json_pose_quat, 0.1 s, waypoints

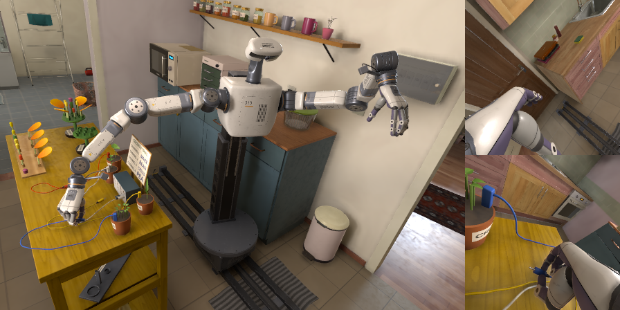R 374 -803 22, 3 3 -100, 94 -35 2, 0, tips 17 35 106, 19 56 107, 6 44 66, -10 40 59, -21 39 54. L 639 248 533, 0 0 -100, -100 0 0, 96, tips 15 12 123, 21 -106 124, 4 -106 125, -13 -107 122, -28 -104 102. Base. Camera 1298 -588 857, -80 34 -49, 32 94 12
{"right": {"position": [0.374, -0.803, 0.022], "rotation": [0.002, -0.821, -0.570, -0.020], "gripper": 0.000, "thumb": [0.017, 0.035, 0.106], "index": [0.019, 0.056, 0.107], "middle": [0.006, 0.044, 0.066], "ring": [-0.010, 0.040, 0.059], "little": [-0.021, 0.039, 0.054]}, "left": {"position": [0.639, 0.248, 0.533], "rotation": [0.000, 0.707, -0.707, 0.000], "gripper": 0.096, "thumb": [0.015, 0.012, 0.123], "index": [0.021, -0.106, 0.124], "middle": [0.004, -0.106, 0.125], "ring": [-0.013, -0.107, 0.122], "little": [-0.028, -0.104, 0.102]}, "base": [0.000, 0.000, 0.000]}

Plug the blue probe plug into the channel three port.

{"right": {"position": [0.355, -0.787, 0.032], "rotation": [-0.004, -0.790, -0.612, -0.034], "thumb": [0.018, 0.043, 0.103], "index": [0.020, 0.049, 0.103], "middle": [0.006, 0.044, 0.065], "ring": [-0.010, 0.041, 0.057], "little": [-0.021, 0.039, 0.053]}, "base": [-0.001, 0.000, 0.000]}
